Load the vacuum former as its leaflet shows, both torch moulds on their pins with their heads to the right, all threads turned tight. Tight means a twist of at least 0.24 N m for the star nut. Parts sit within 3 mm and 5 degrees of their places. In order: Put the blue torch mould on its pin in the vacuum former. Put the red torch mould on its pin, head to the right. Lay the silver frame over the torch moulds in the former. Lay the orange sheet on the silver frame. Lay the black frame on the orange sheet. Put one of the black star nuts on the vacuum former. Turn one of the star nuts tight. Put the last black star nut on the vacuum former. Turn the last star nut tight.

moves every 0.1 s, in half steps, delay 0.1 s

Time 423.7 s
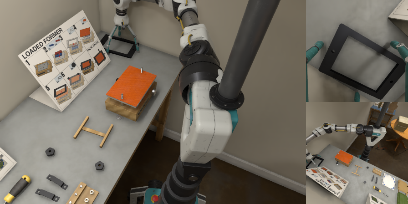C549 R476729553500600500405499531175t500400698i587550698m413550698e549635502

R504514504
hold
R504502502500498500500
hold
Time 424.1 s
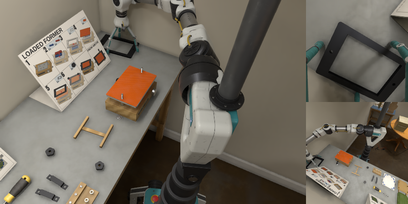C549 R476732554500600500405500531175t500400698i587550698m413550698e547636501

hold
hold
Rt500507502i494497502m505497502
Rt500512502i489494502m510494502
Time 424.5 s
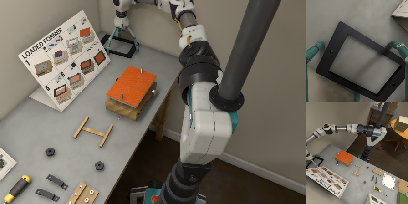C549 R476732554500600500405500530175t500401698i586549698m414550698e547637501

Rt500512502i489494502m510494502
Rt500506500i495497500m498501499
Rt500502501i498499501m504498502
Rt500509503i488493504m516491505
Rt500517504i477487505m527485507
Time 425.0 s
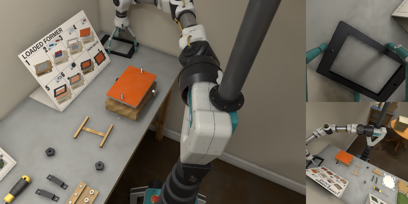C549 R476732554500600500405500530171t500410699i578545699m417548698e547637501

Rt500523504i470484505m532483506
hold
hold
Ri470486504m531486506
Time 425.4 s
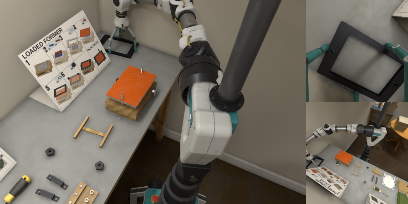C549 R477732553500600499405500530164t500414700i576542700m419544699e547637501

hold
Rt500518503i469487505m532487506
hold
R504494502
R508480498
R514462493
R535440484i469487505m533487506
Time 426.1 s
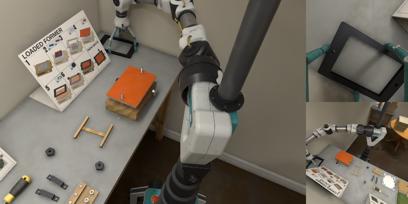C549 R477732553500600499405501530164t500416700i577543700m420545699e547637501

R563422473
R592412455e606428494
R611406440e625420483
R618406424498498502500t501515503i468488505m532488506
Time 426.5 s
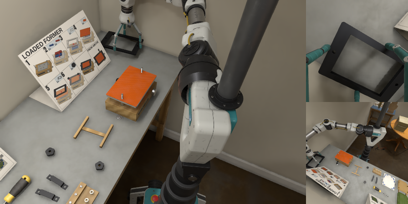C549 R487721549500600500405500530163t500417701i577543700m420546699e558628502

R617412410498490500500
R609414396498470500500t501514503i468489505m533488506
R600416386498450500500
R587418375498436500500e607446442
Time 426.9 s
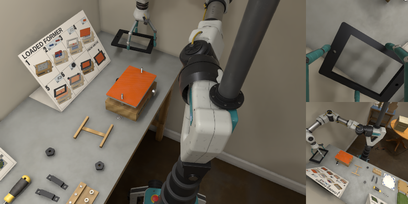C549 R507706533500600500401500517163t500417701i577543700m420547699e586610493

R573420366498430500500t501514503i467490505m533488506e599458441
R554424357498428500500t501513503e585468443
R538428352498426500500t501513502e567478450
R516436345498426500500t501513502m533488506e548486463
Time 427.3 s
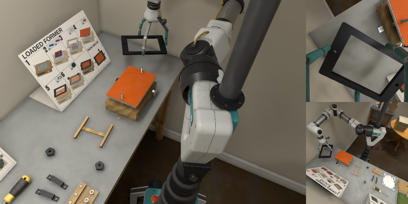C549 R518694510500600501403500477163t500418701i577544700m420547699e601603483

R496442342498426500500t501512502e525496481
R473454341498426498500t501512502i466490505e498504504
R456466344498426498500t501512502m534488506e469514526
R438486349498426498500t502511502e437526549
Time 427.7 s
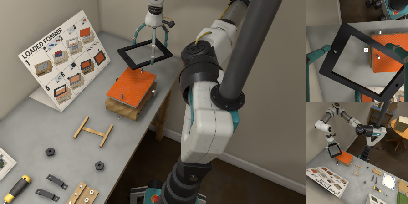C549 R516687488501600501418501443163t500418701i577544700m420547699e604602481

R428504360496428500500t502511502m534489506
R430528384496436500500t502511502i466490505
R441546409498446500500t502510502
R459552440498464500500t502510502i465491505
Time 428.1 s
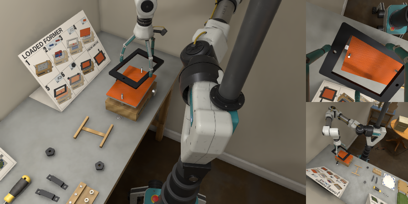C549 R505689467501600501447501415163t500418701i577544700m420548699e591607490

R478546465498480502500t502510502
R491528482t502510502
R500512492498496502500t502509502
Rt502509502i465491505
